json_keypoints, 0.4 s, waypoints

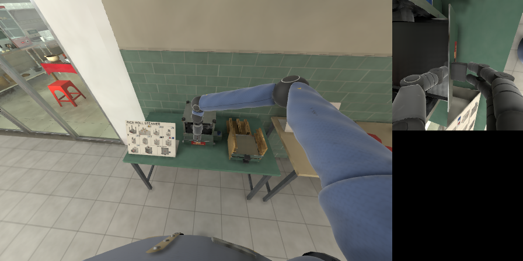R 838 59 193, 25 0 -97, -97 1 -25, 39, tips 0 -31 177, 15 31 178, -15 31 178. Base. Camera 140 4 974, 70 7 -72, 10 -100 0
{"arm": {"points": [807.9, 58.1, 308.9, 866.7, 58.4, 200.1, 809.1, 59.0, 185.2], "thumb": [0.0, -31.2, 176.9], "index": [15.2, 30.7, 177.8], "middle": [-15.2, 30.8, 178.3]}, "base": [0.0, 0.0, 0.000]}

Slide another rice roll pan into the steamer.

{"arm": {"points": [779.6, 58.4, 304.3, 871.0, 58.4, 219.3, 812.0, 59.1, 183.7], "thumb": [0.0, -36.2, 176.9], "index": [15.2, 36.0, 177.9], "middle": [-15.2, 34.8, 178.3]}}
